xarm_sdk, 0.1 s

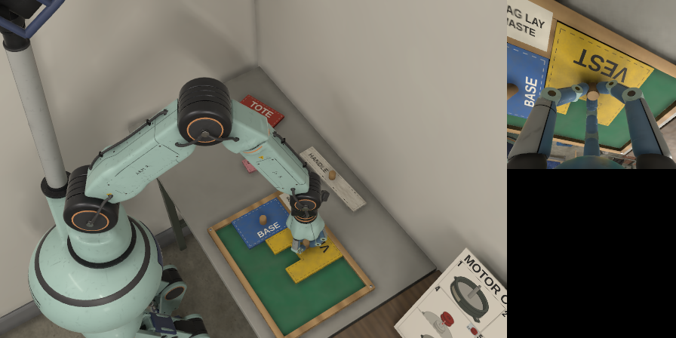R 422 -193 36, 3 0 -100, -5 -100 0, 13, tips 0 -13 145, 14 9 146, -12 8 145. Base. Camera 15 -823 1425, 23 53 -81, 89 -46 -4
arm.set_servo_cartesian([421.6, -193.5, 36.5, 179.9, -1.6, -2.7])
arm.set_gripper_position(79)
arm.move_thumb(0.0, -13.0, 145.4)
arm.move_index(14.1, 8.9, 146.1)
arm.move_middle(-11.7, 7.6, 145.3)
base.move(0.0, 0.0, 0.0)

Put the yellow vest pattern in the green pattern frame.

arm.set_servo_cartesian([422.8, -190.9, 34.5, 179.9, -1.6, -2.7])
arm.set_gripper_position(112)
arm.move_thumb(0.0, 11.6, 129.6)
arm.move_index(-17.8, -11.0, 120.1)
arm.move_middle(17.2, -7.7, 123.3)
base.move(-0.1, 0.1, 0.0)
